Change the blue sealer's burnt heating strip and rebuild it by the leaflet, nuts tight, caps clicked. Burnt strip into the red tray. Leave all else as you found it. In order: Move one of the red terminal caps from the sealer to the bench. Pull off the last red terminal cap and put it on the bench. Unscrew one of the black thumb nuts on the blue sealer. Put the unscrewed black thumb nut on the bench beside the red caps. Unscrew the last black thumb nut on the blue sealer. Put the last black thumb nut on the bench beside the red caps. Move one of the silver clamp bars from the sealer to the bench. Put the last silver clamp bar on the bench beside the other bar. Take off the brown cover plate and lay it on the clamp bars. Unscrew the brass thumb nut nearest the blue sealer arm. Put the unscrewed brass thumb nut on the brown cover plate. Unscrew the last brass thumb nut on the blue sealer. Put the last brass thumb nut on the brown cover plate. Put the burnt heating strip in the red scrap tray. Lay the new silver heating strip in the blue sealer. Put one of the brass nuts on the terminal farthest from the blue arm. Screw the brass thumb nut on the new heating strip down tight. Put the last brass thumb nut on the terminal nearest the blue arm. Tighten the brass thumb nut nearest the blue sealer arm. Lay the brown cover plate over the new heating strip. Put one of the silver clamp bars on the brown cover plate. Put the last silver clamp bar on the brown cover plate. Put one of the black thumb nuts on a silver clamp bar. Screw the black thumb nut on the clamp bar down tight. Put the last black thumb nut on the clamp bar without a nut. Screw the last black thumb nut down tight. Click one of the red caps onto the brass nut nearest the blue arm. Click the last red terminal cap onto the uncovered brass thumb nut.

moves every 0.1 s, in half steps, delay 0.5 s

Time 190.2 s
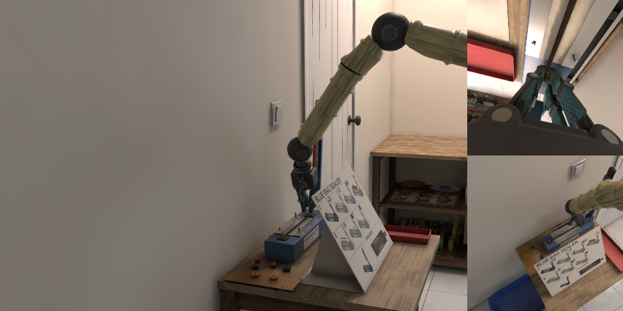C511 R561647745515594531410500543015e620498695

R501502499500500500485
hold
hold
hold
hold
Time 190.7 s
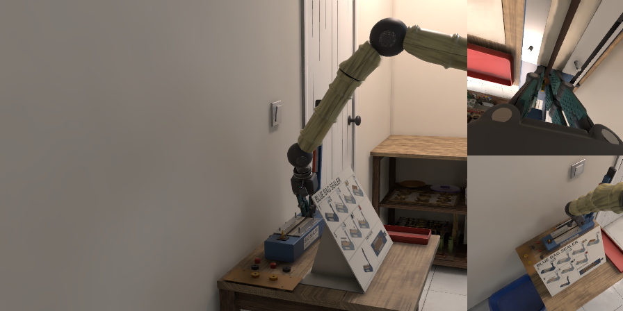C511 R561652745515594531410500543015e618502694

hold
R500486500496500502500
R501474501492500503500
R501464501489500506500
R501456501489500506500e531460546
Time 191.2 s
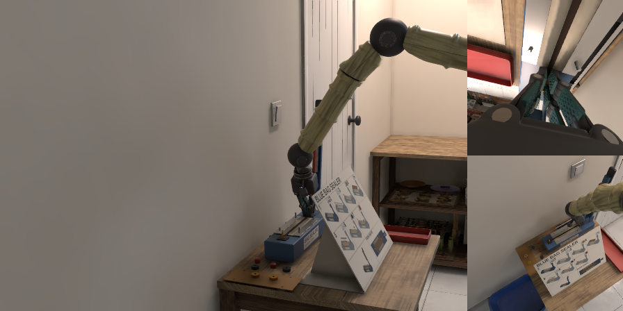C511 R562652745515594531410500543007e618502694

R501446499493496502500
R503436497497490500500
R505416491500486500500
R511396488500486500500e542416497
R516384485500484500500e551410500
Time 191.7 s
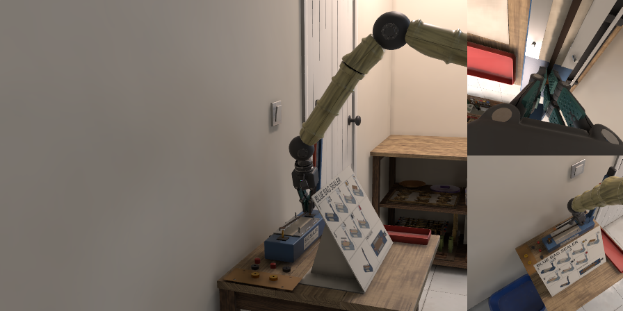C511 R562646745512596525410500543007e622497699

R525384484501484499500e556408497
R532386488500480497500
R541392496500472497500
R557412511500460497500
R571436525500448497500e594434548
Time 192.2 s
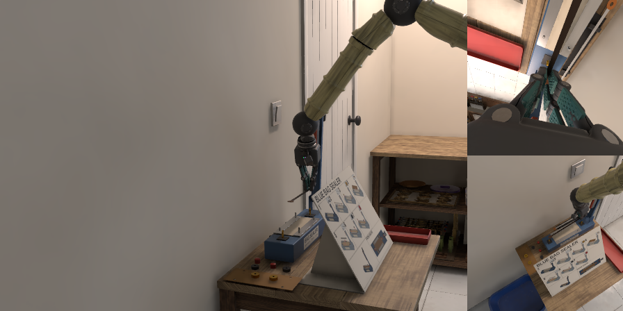C511 R563624744508597524405499533007e631480703

R580472533500440500500e593452567
R583508536500436500500
R571550528499436499500
R555580519500438497500
R535602515501444499500e489550552
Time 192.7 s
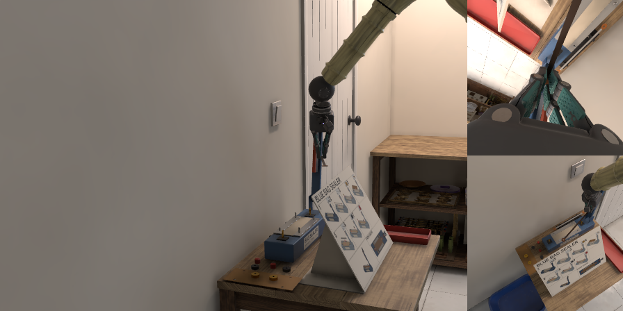C511 R575596744501597526400500504007e650455704

R516610509500450500500e470564546
R507614504499456501500e452572533
R499614499499460501500e443576519
R494614492501462501500e435580507
R491608486501464501500e430580491
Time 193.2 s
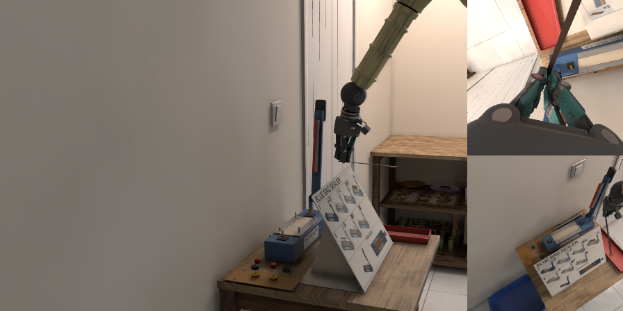C511 R593607752487597522416501446007e667451722

R491590484499472501500e431568476
R492572482499480501500e439556470
R492546485501486501500
R496526489500492500500
R498510490500496500500
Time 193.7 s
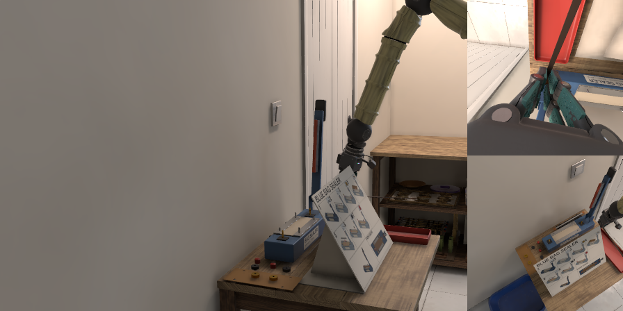C511 R594640752479597515445501417007e654471730

hold
hold
R500498500
hold
hold
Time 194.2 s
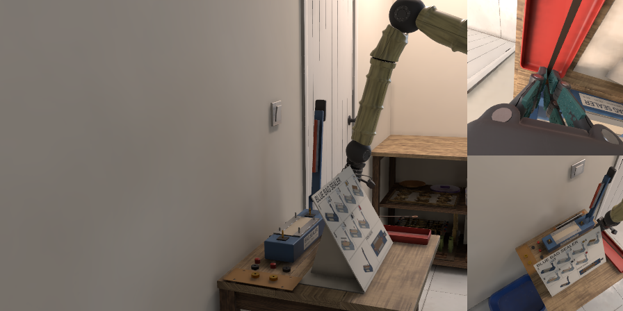C511 R592655748477597511458500409007e641485724

hold
R514506496e478504470
R527516497
R529524494500498503500
R529528494502498504500
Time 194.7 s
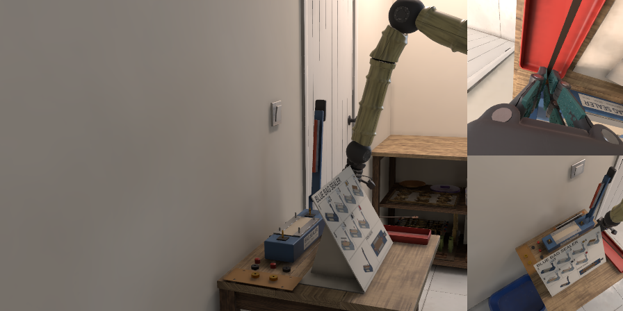C511 R592655748477597511459500409007e639485723

R520528496503498505500
R507526498505500507500
R503526500503500508500
R503522500503500508500
R504512498503500505500
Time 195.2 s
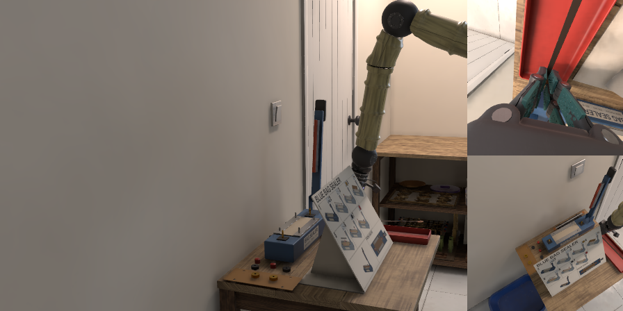C511 R597660747475596510459499409007e631488712

R503502497
hold
hold
R500500500500500500510
R500500500500500500509
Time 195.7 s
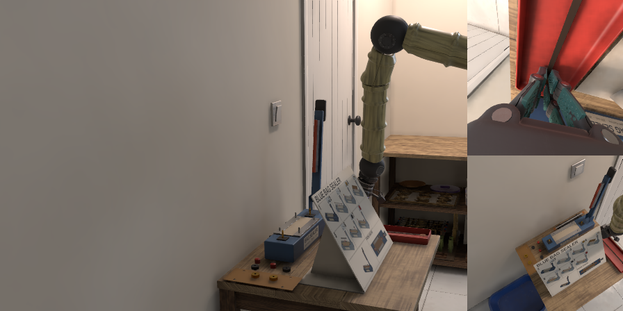C511 R599667747469594513460500409007e619500695

hold
hold
hold
hold
R501482499
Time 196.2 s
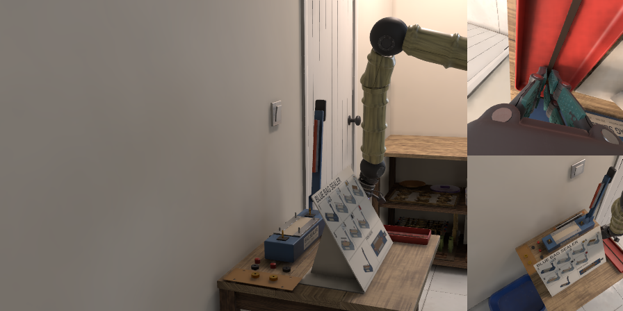C511 R599667747469594514459500409013e618502693

R501462499500502500500
R499438501497514497500
R499426507496526496500e552410546
R497428513496528496500e558416552
R491434516497526495500e571426574
R487440518497524495500e587434598
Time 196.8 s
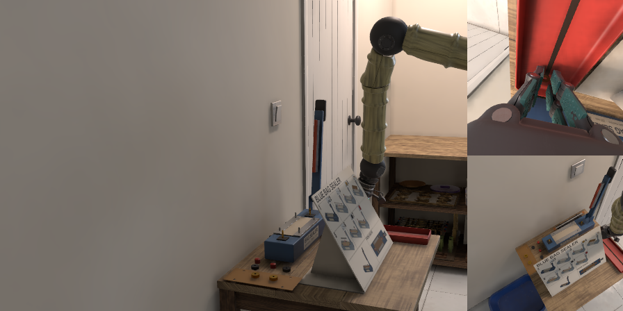C511 R599666747469594514460500409016e619500693

R483438517496524496500e597444607
R475434507493526496500e590456591
R463430499494528498500e573464565
R448434483493532496503e546476535
R426440466491540495500e515490508
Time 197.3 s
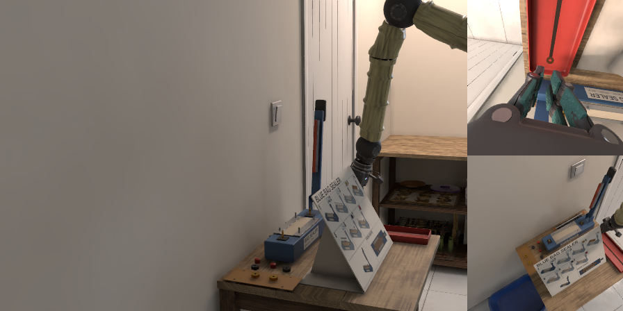C511 R598648750475595517442499419016e633479705

R408458453490548496500e482512490
R395484452489554498500e458536484
R392514465487556499500e441562485
R393540482486558501500e436582488
R399558493486560504500e434596490
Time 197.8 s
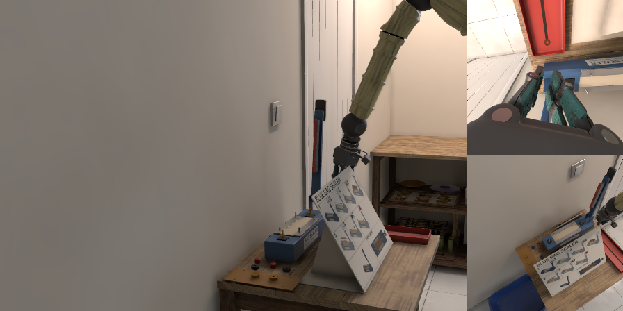C511 R588630752482597517422497437016e653467726

R405568499488560505500e439604491
R415574499489556506500e449608497
R429582501491552508500e456608496
R442584502492544509500e463602491
R457580497496528507500e468592488
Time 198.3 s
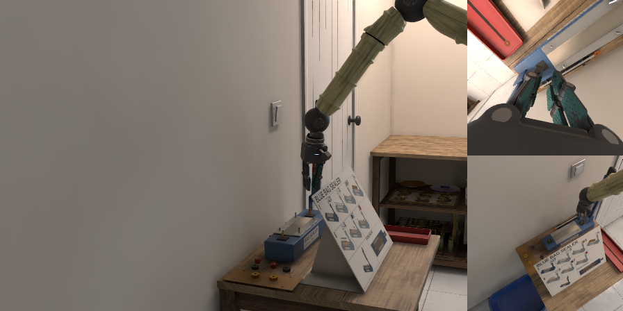C511 R560628742493599512401495484019e642479722

R473570495499512507500
R487550494500504506500
R496530496
R499514499501498501500
hold
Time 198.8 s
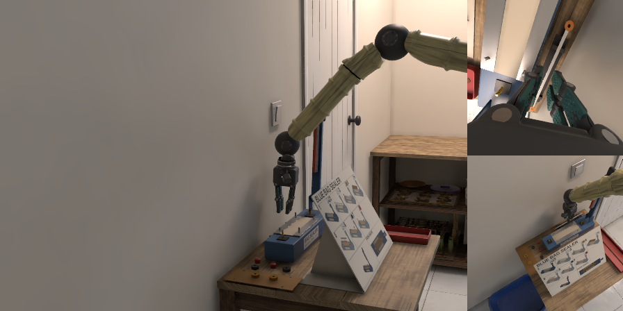C511 R538649741494600504407493536019e627509719

hold
hold
hold
hold
hold
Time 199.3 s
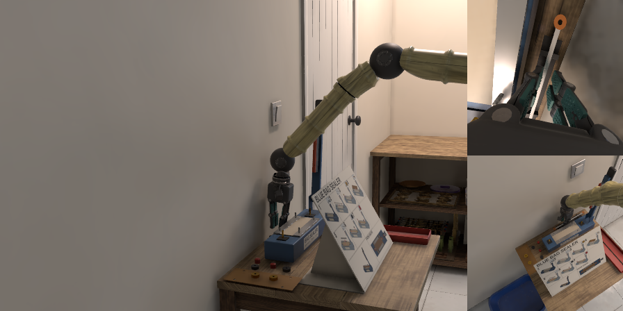C511 R534662740492600504409491541019e623521716

R501500499
R501510499
R503520497499500499500
R503522497497500497500
R501520499
R501512499
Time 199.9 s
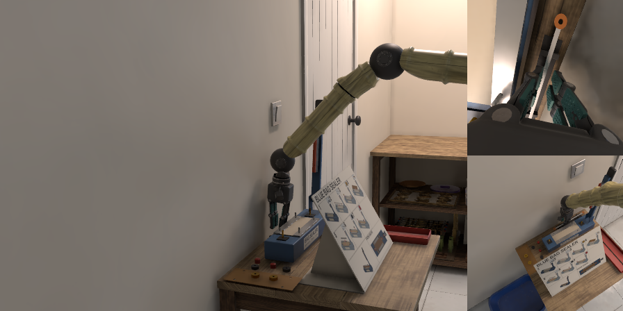C511 R534662740492600504409491541019e623521716

R500500497500500500500
R500496497
R501498499500500500481
hold
hold
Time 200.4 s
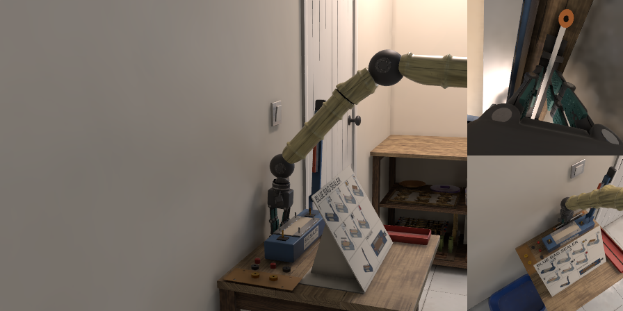C511 R534668740493600503409493541019e623526716

hold
hold
hold
R501484499
R501466496
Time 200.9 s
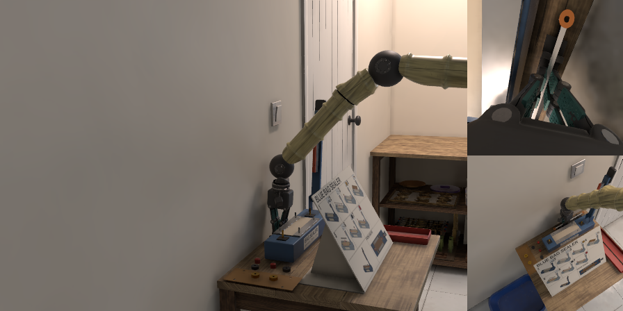C511 R534668740493600503409493541007e622527716

R500446484
R504434469
R504422447501500499500e506424481
R510422429501500496500
R518442417500502494500
R523468414498502493500
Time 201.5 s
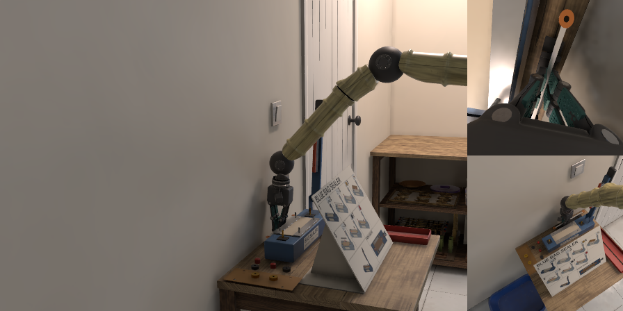C511 R534663740493600502409493541007e623524716

R524486425498500493500
R520494448497502495500
R515500471497502495500
R509502484497500495500e500502503
R504500490
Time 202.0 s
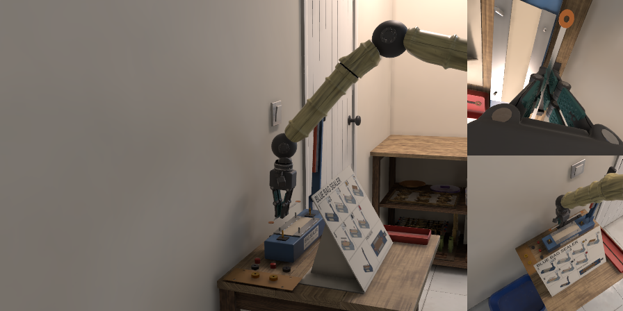C511 R537646723495600502409495542007e624503709

hold
hold
hold
hold
hold
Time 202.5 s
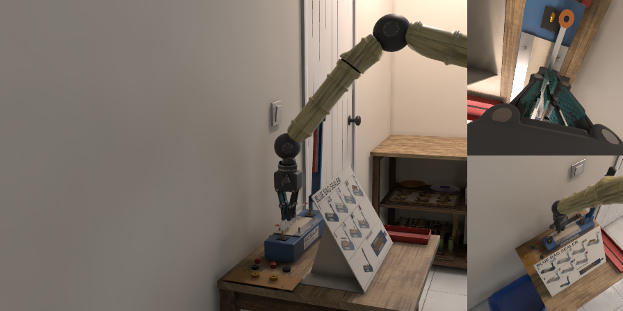C511 R541645712500600500410500543007e623499704

hold
hold
hold
hold
R503500497
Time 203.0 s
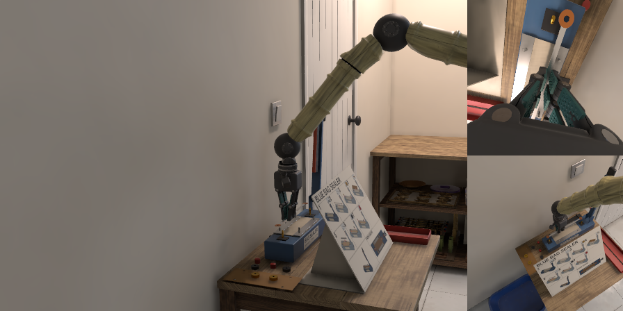C511 R541645712500600500409500542007e623499704

R507500495
R510500495
R511500494
R511502494500502500500
R510502495
